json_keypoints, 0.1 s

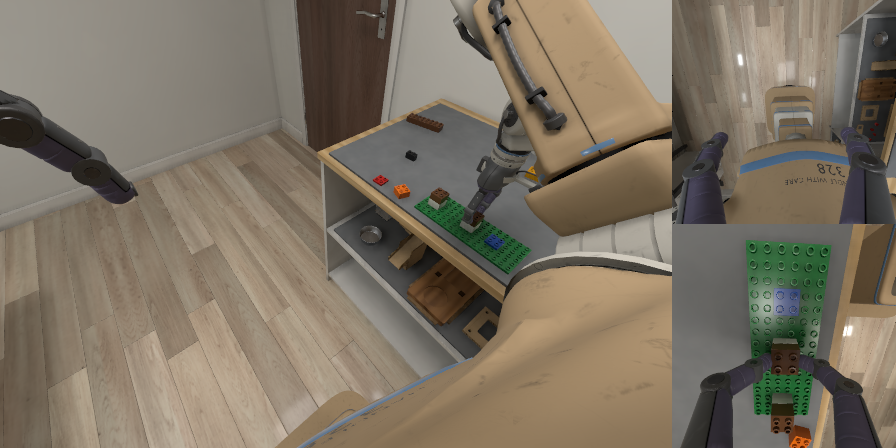R 238 -572 55, 1 2 -100, -1 100 2, 24, tips 0 -19 144, 0 21 146. L 279 51 399, 0 0 -100, 0 -100 0, 126, tips 0 75 146, 0 -74 147. Base. Head -38 48. Camera 87 -51 511, 53 -41 -74, -62 -79 0
{"right": {"points": [236.7, -574.5, 174.6, 237.7, -593.7, 54.1, 237.4, -549.6, 55.1], "thumb": [0.0, -19.3, 144.4], "index": [0.0, 21.4, 145.7]}, "left": {"points": [279.1, 50.5, 519.0, 278.8, -22.3, 398.8, 278.8, 123.8, 399.1], "thumb": [0.0, 74.6, 146.0], "index": [0.0, -74.1, 146.5]}, "base": [0.0, 0.0, 0.000], "head": [-0.663, 0.836]}

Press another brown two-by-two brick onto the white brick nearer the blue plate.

{"right": {"points": [236.2, -574.3, 174.7, 237.1, -586.3, 54.4, 236.9, -556.7, 55.1], "thumb": [0.0, -10.3, 141.4], "index": [0.0, 7.4, 141.7]}, "base": [-0.2, 0.2, 0.000]}
